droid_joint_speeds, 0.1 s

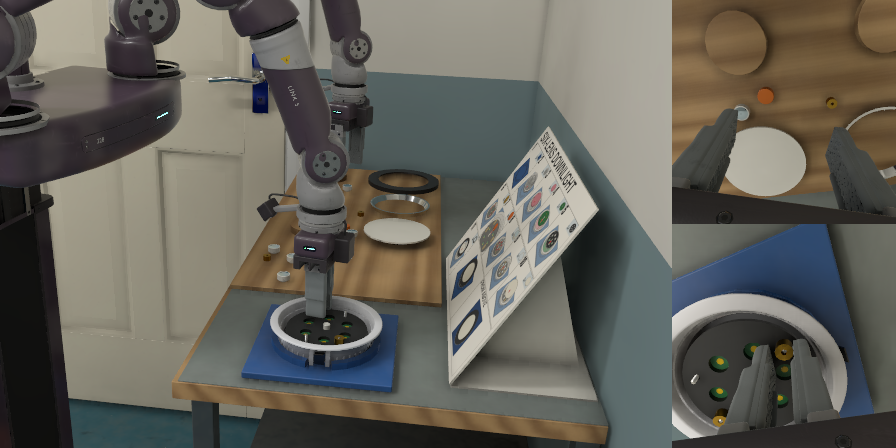R joints -25 49 36 73 0 22 26, 440 -13 50, 0 0 -100, 2 100 0, 17. L joints 38 41 14 106 2 19 -50, 360 418 140, 1 -1 -100, 18 98 -1, 72. Torso joints 807. Base. Camera 718 -951 553, -25 90 -36, 96 28 4

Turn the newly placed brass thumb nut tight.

[-0.02, 0.02, 0.00, -0.01, 0.01, 0.00, -1.24, 0.82, 0.00, 0.00, 0.00, 0.00, 0.00, 0.00, 0.00, 0.23, 0.000, 0.000, 0.000, 0.00]
